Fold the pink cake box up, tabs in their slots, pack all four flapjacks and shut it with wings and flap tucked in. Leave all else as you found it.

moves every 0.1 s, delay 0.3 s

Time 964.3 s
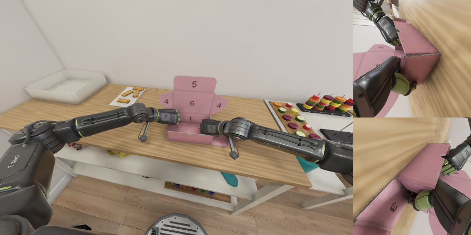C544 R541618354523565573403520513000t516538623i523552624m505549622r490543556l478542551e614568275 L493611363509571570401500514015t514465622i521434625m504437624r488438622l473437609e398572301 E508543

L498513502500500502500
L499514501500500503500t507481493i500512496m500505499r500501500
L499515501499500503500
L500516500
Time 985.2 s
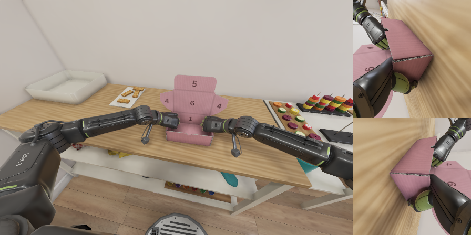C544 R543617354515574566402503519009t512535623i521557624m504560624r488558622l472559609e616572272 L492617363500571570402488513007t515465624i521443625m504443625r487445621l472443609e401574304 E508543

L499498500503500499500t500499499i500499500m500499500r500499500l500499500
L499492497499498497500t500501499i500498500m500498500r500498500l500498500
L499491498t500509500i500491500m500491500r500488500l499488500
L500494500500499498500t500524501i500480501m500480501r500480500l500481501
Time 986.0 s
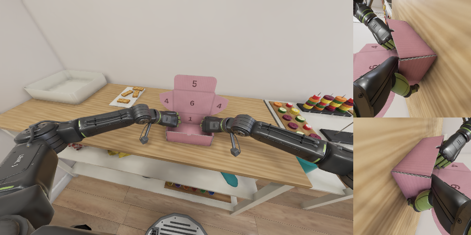C544 R543618354520572566402512517008t514535623i521557624m504560624r488556622l472558609e615571273 L492614361501573569401491511046t515485625i521424626m504424625r487425622l472423610e399573302 E508543

R500501501m500499500r500499499
Rt502506499i500497499r500498499
hold
R501503498l500499500 L500497498499500500500
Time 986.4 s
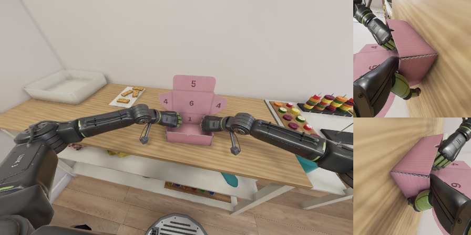C544 R543617354520573565402512517007t514537623i521558624m504559624r488557622l472558609e614570272 L491614361501573569401491511053t515487624i521420626m504419625r487419622l472417609e399573301 E508543

R502508497505499500500i500496499m500499500 L500493497497498499500
R503513496507499500500 L500486495494496497500
R503514496t501507498i500497500 L498479493491494494500
L495475494489492491500
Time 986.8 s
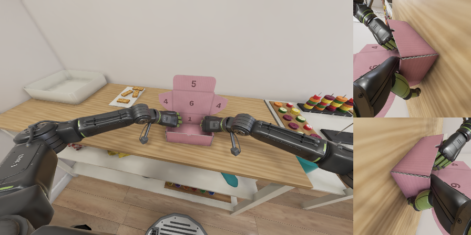C544 R543617354520572567402511517007t515537624i521558624m504559624r487556622l472558609e615571272 L491613360501574567401492510053t515487624i521420626m504419625r487419622l472416609e399573301 E508543

L492477496488491490500
L490480497487491490500
L489484498487491490500
L488486499488491490500
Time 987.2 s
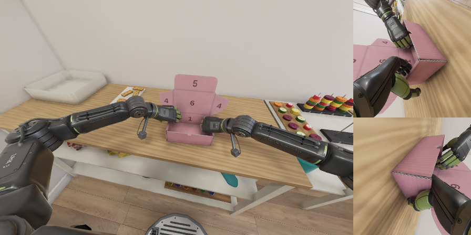C544 R543618354519572567402511517007t514536624i521558625m504558625r487556622l472558609e615571272 L489604358504583556400505500053t515487624i521420626m504419625r487419622l472416609e396569300 E508543

L488487499488491490500
L488488500487491490500
L487488500487491490500
L487488499488491490500
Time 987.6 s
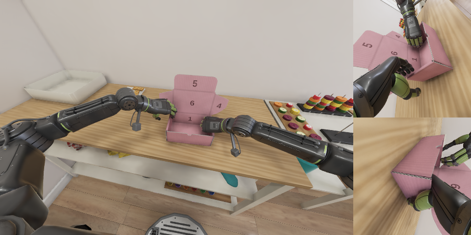C544 R543618354519572567402511517007t514536624i521558625m504558625r487556622l472558609e615571272 L485598356511591540403518484053t515487624i521420626m504419625r487419622l472416609e392568297 E508543

L487488500488490490500
L488489500488491490500
L488489501488491491500
L489490502487491491500
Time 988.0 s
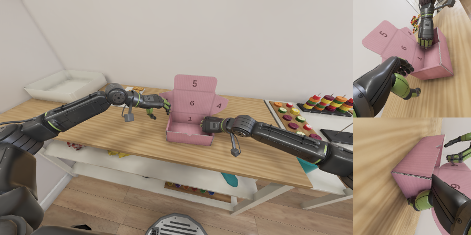C544 R543618354519572567402511517007t514536624i521558625m504558625r487556622l472558609e615571272 L479594356521595524410528467053t515487624i521420626m504419625r487419622l472416609e388567293 E508543

L489491503487491490500
L490492504488491490500
L490493507488491490500
L492495509488491490500
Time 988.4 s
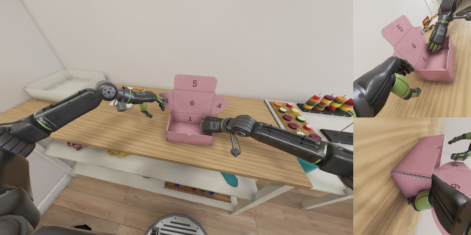C544 R543618354519572567402511517007t514536624i521558625m504558625r487556622l472558609e615571272 L474590356532594510420533450053t515487624i521420626m504419625r487419622l472416609e385566290 E508543

L493496511488491490500
L494497513488491490500
L495499515488491490500e502501502
L495500516488491491500
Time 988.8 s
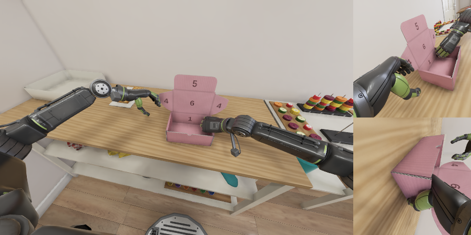C544 R543618354519572567402511517007t514536624i521558625m504558625r487556622l472558609e615571272 L470587360546589498433533433053t515487624i521420626m504419625r487419622l472416609e385567289 E508543

L496500517488491491500
L497501518487491490500
L497502518487491490500
L496502518488491490500
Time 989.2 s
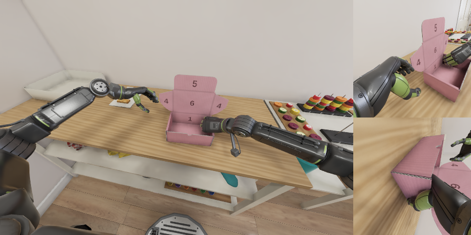C544 R543618354519572567402511517007t514536624i521558625m504558625r487556622l472558609e615571272 L468587367559580490448528420053t515487624i521420626m504419625r487419622l472416609e386568291 E508543

L497502518488491490500
L497502518488490491500
L497501518488490491500
L498501518488491490500
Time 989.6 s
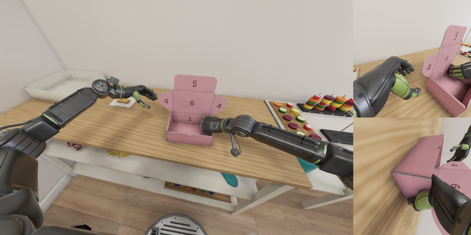C544 R543618354519572567402511517007t514536624i521558625m504558625r487556622l472558609e615571272 L467588375573567484463519409053t515487624i521420626m504419625r487419622l472416609e390571293 E508543

L501502519488491490500
L507502520490492491500
L517501517494495495500
L523500512497497498500e515498513
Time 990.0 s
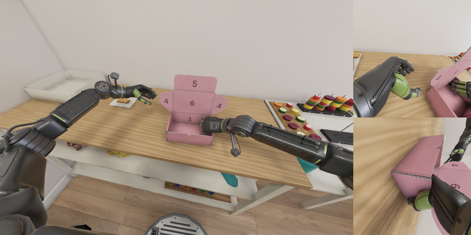C544 R543618354519572567402511517007t514536624i521558625m504558625r487556622l472558609e615571272 L466588383584552484478505403053t515487624i521420626m504419625r487419622l472416609e394573297 E508543

L516499506
hold
hold
hold
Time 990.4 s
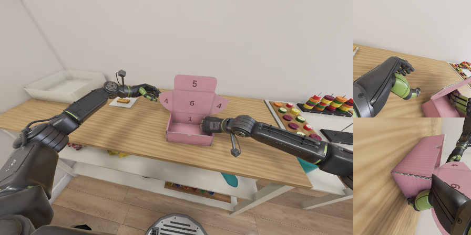C544 R543618354519572567402511517007t514536624i521558625m504558625r487556622l472558609e615571272 L473589389587547485483500402053t515487624i521420626m504419625r487419622l472416609e400573301 E508543

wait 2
L501499498
hold
L501499498
hold
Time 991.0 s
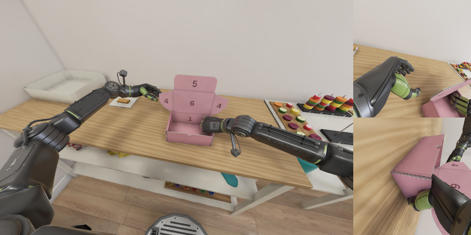C544 R543618354519572567402511517007t514536624i521558625m504558625r487556622l472558609e615571272 L473589389587547485483500401053t515487624i521420626m504419625r487419622l472416609e399573301 E508543

hold
L512499496
L522499493500498500500
L527499491
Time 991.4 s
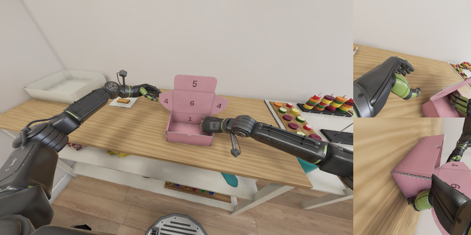C544 R543618354519572567402511517007t514536624i521558625m504558625r487556622l472558609e615571272 L473589388587547485483500401053t515487624i521420626m504419625r487419622l472416609e399573301 E508543

L523499490500498500500
L513499482
L502500474
L499502470e479493484
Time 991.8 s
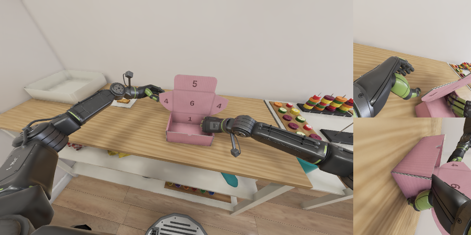C544 R543618354519572567402511517007t514536624i521558625m504558625r487556622l472558609e615571272 L482589385587547487485500401053t515487624i521420626m504419625r487419622l472416609e399573301 E508543

L502503471
L508502475
L513502480500500500500i500501500m500501501r500501500l500501500
L518499485t501503501
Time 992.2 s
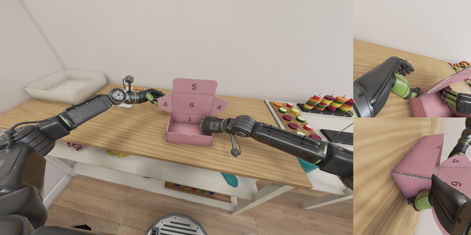C544 R543618354519572567402510516007t514537623i521558625m504559625r487557622l472558609e615571272 L483589374588547488486500401051t514485624i521420626m504419625r487419622l472416609e391570295 E508543

L521497489t501502501m499500500r500503500l500503500
L523495494t501496500i500503499m500501499
L523495498t502490499i500506499m500503499r500504500l500504500
L521497500t503484497i500509499m500505499
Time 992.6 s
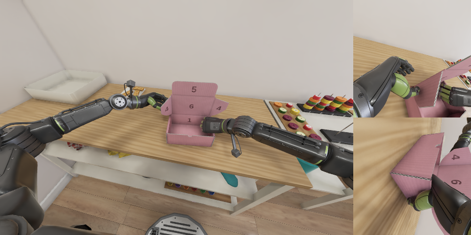C544 R543618354518572567402510516007t514537623i521558625m504559625r487557622l472558609e616571272 L489589367588547488486501401047t514482624i521421626m504420625r487421622l472419609e390568295 E508543

L518499501t502486497i500508499m500505499r500505500l500505500
L515499502t502487497i500508499m500506499r500506500l500506500
L513499503t501499500i500501500m500502500
L512500503t501505502i500499501m500502501r500505500l500505500
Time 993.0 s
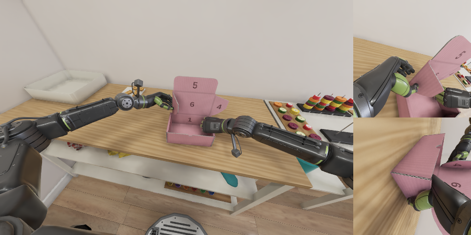C544 R543618354518572567402510516007t514537623i521558625m504559625r487557622l472558609e616571272 L496588367588547488486500401027t515469622i521429624m504424624r487424622l472422609e393566298 E508543

L510500504t501505502i500499501m500501501r500504500l500504500
L508500505
L507500505i500501500m500502500r500502500l500502500e505495505
L506500504t501498500i500502500r500502500l500502500e504496504
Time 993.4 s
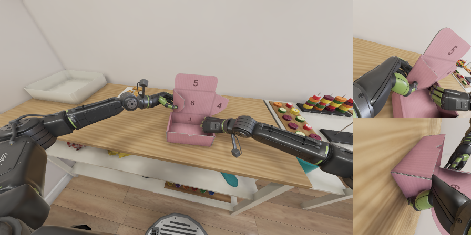C544 R543618354518572567402510516007t514537623i521558625m504558625r487556622l472558609e616571272 L500588367588547488486500401026t515470623i521431625m504428625r487431622l472429609e396566301 E508543

L505499503
L504500502t501496500m500501500
L503500502t501495500i500502500m500502500r500501500l500501500
L503500502t501493499i500503500m500502500r500501500l500501500
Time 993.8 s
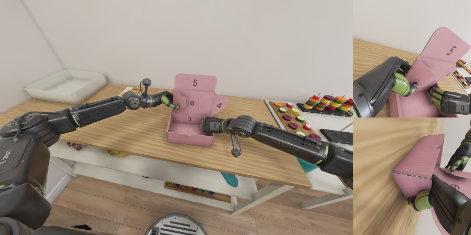C544 R543618354519572567402510516007t514537623i521558625m504558625r487556622l472558609e615571272 L502588369588547488486500401024t515471623i521433625m504430625r487434622l472432609e398565302 E508543

Lt501492498i500504499m500503499r500502500l500502500
Lt501492498i500504499m500503500r500502500l500503500
Lt502492498i500504499m500503500r500502500
Lt502492498m500503500
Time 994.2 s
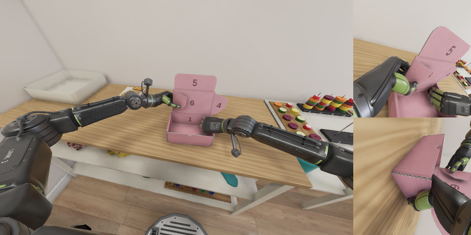C544 R543618354519572567402510516007t514537624i521558625m504558625r487556622l472558609e615571272 L503588369588547488486500401018t515466623i520436625m504432625r487435622l472433609e398565303 E508543

L501500500t502492497i500503499r500501500
Lt501491497i500504499m500503499r500502500l500502500
Lt501491497i500504499m500503499r500502500
Lt501491497i500505499r500502500
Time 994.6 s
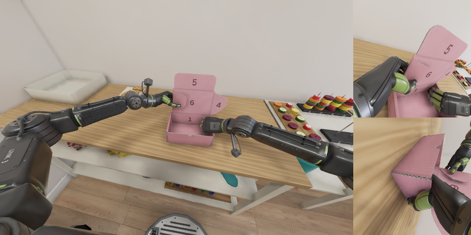C544 R543618354519572567402510516007t514537624i521558625m504558625r487556622l472558609e615571272 L503588369588547488486500401009t515461622i520439624m504435624r487437622l472435609e398565303 E508543

Lt502490497i500506499m500502500l500501500
L501499502t502489496i500507498m500502500r500502500l500502500
L501499504t502488496i500508498m500502500
L500499503t501494498i500504499m500501500r500501500l500501500
L497500500t499500500i499500500m500499500r500499500l500499500
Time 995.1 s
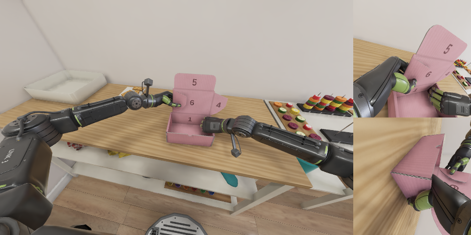C544 R543618354519572567402510516007t514537624i521558625m504558625r487556622l472558609e615571272 L503588369588547488486500401005t515460622i521440624m504439624r487439622l472437609e398565303 E508543

L492499498t500501500i500499500m500497500r500497500l500497500
L486499499t500503500i500497500m500495500r500495500l500495500
L481499499t500499499i500500499m500499500r500499500l500499500
L477500500t500500499i500498499m500498500r500498500l500498500
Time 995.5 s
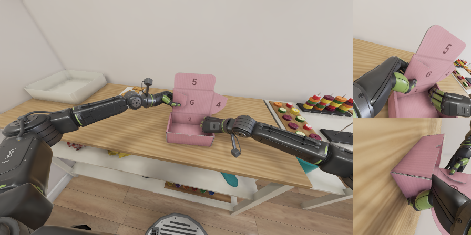C544 R543618354519572567402510516007t514537624i521558625m504558625r487556622l472558609e615571272 L502588369588547488486500401007t515461622i520439625m504439624r487440622l473438609e397565302 E508543

L474500501t500514501i500488501m500490501r500489500l500488500
L472500502t500520501i500486501
L479500501t500516502i500491501m500491501r500490500
L491500500t500507501l500497500
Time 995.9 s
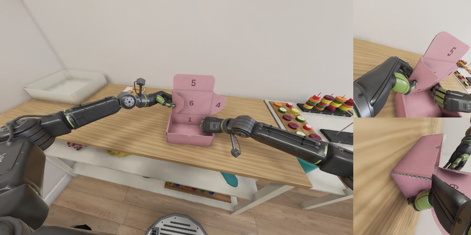C544 R543618354519572567402511517007t514536624i521558625m504558625r487556622l472558609e615571272 L493588369588547488486500401012t515463622i521437624m504436624r487436622l473434609e392567297 E508543

L499500500
hold
hold
hold
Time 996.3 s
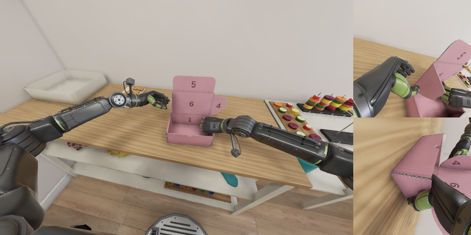C544 R543618354519572567402511516007t514536624i521558625m504558625r487556622l472558609e615571272 L486588369588547488486501401041t515482624i521425625m504425625r487425622l473423609e390568294 E508543

hold
L502500501
hold
hold
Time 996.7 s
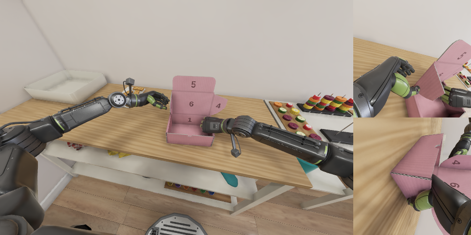C544 R543618354519572567402511516007t514536624i521558625m504558625r487556622l472558609e615571272 L486588369588547488486500401041t515481624i521425625m504425625r487424622l473422609e390568294 E508543

hold
R502506499503500499500t501504499i500499500r500499500 L496500491500501505500t500494500i500505500m500504500r500505500l500505500
R500500498502500500500t500501500i500499500r500499500 L491500481501502510500
R500499498t500498500i500502500m500502500r500502500l500502500 L487499472501502514500t500495500i500505500m500504500r500505500l500505500
R500497498503500501500t500499500i500501500m500501500r500501500l500501500 L486499465501503516500t500496500i500505500m500504500r500505500l500505500e483477484
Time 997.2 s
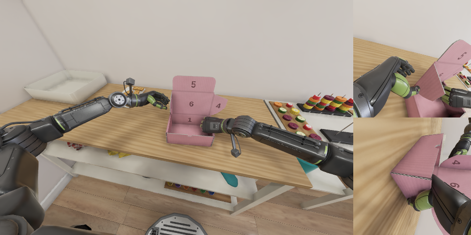C544 R543618354519572567402511516007t514536624i521558625m504558625r487556622l472558609e615571272 L486588369587547488486500401041t515481624i521425625m504425625r487424622l473423609e389567294 E508543

R500490495500502503500t500498500i500503500m500503500r500503500l500503500 L488499464501503517500t500497500m500504500r500504500e487481486
R500481493497505507500t500496500i500504500m500505500r500504500l500505500 L491500467501503518500t500497500m500504500e490485489
R502473492495507511500t501482500i500517500m500516500r500515500l500517501 L495501470501503518500t500496499i500502499m500501500e496489495
R504473491492508512500t501480500i500519500m500517500r500521500l499517501 L498503472501504518500t500499500i500501500m500501500e498491499
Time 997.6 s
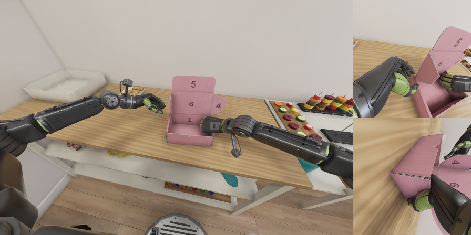C544 R542616353519572566402510517010t514534624i521559625m504560625r487558622l472559609e616570271 L479589356575565486483498401028t515475624i521432625m504431625r487431622l473430609e382559286 E508543

R506474492491509513500i500515500m500515500l499516500 L501502473501504518500t500494499i500503500m500501500
R508480493491509513500r500510499l501510499 L502503474501503518500t501487496i500507498m500503499
R511482494492509513500 L505502475501503517500t500497500i500501500m500501500
R512485495491509513500i500501500m500501501r500501500 L508502476500504517500t499506502i500497501m500500501
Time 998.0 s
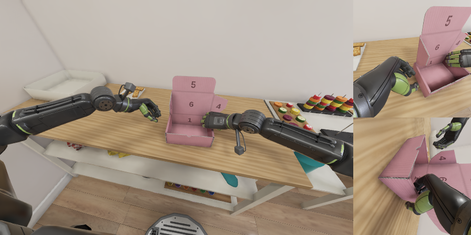C544 R543606349513581557404497527044t515517624i521577625m504576625r487576622l471576610e619567268 L476591344555582485480495402023t515472624i521435625m504433625r487433622l473431609e381554285 E508543

R512486495491509513500 L514503477500504518500m500499501
R513487496491509513500 L521503479501503518500
R514488496491509513500 L534501483501503516500t500502500
R514488496491509513500 L545501488501502514500
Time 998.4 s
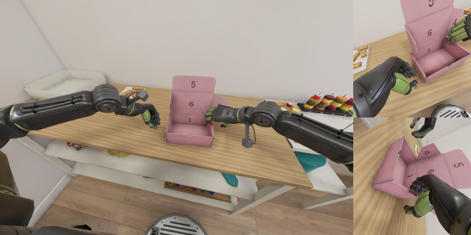C544 R547600347503589545410483541053t515513624i521580625m504581625r487581622l472583609e622565263 L478593334531594484477491403019t515469624i521436625m504434625r487433622l473431609e386551292 E508543

R513488495491508513500 L551501492501502512500
R513488495491508513500 L552500496501502510500e565485532
R513488496491509513500 L547499508500502508500
R512488497491509513500 L539501521500501506500
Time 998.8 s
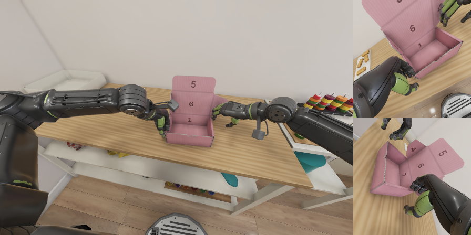C544 R552595345490594533421472555053t515513624i521581625m504581626r487581622l472583609e625564258 L492594328508598485476487404023t515472624i521435626m504434625r487433622l473431609e409546309 E508543

R511490499491509513500 L523506534500501503500
R510491501491509513500 L510513539501501501500
R510492504491509513500 L501529528
R510494505491508512500e501498498 L499543512e501522502
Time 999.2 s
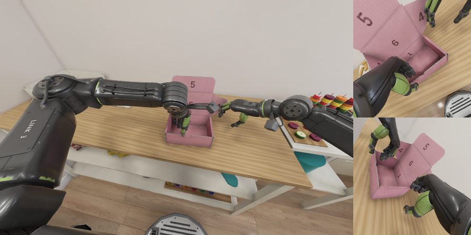C544 R557590343475594522436466569053t515513624i521581625m504581626r487581622l472583609e626563253 L510595333496599485476484404023t515472624i521435626m504434625r487433622l473431609e429543317 E508543

R510495507491509513500 L498543502
R511496509491509513500 L499534499
R510498511490509513500 L499525499
R509499514491509513500 L499518499
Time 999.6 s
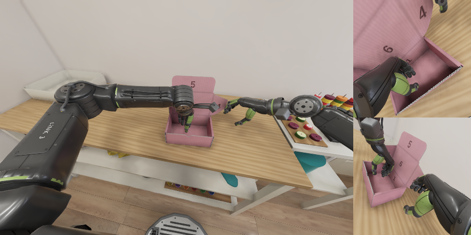C544 R562588344459590514452466581053t515513624i521581625m504581626r487581622l472583609e627563252 L512609343495599485476484404023t515472624i521435626m504434625r487433622l473431609e431551317 E508543

R508500516491509513500 L498515499
R508501516491509512500 L498516498i501497500
R508502516491509512500 L497516497i501495501
R508502517491509513500 L497515495i501493502m500496502
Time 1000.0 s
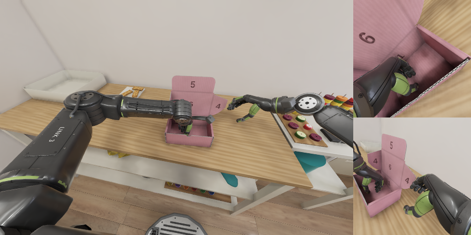C544 R566587350443582509471470591053t515513624i521581625m504581626r487581622l472583609e626565254 L512618344496599486476486404021t515472624i520437625m504435625r487433622l473431609e431556318 E508543

R509502518491509513500 Li501491503m500494503
R509502517491509513500 Li501490504m499493504
R508502517491509513500 Li501489504m499492504
R507502517491509513500 Li501488504m499491504
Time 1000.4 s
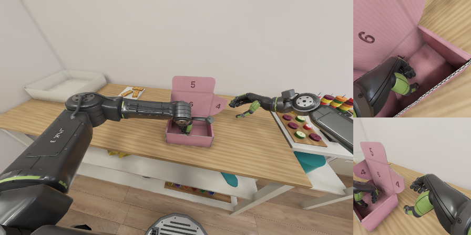C544 R569587358429570506488479597053t515513624i521581625m504581626r487581622l472583609e624568259 L513619346497599488476488404018t515472624i521440623m504438623r487433622l473431609e432557318 E508543

R505502519491509512500 Li501486504m499490504
R501502521492508511500 L497515495i501485504m499489504
R490501521495506508500e490500516 Li501484505m499489505
R482500519497503504500 Li502483505m499488505
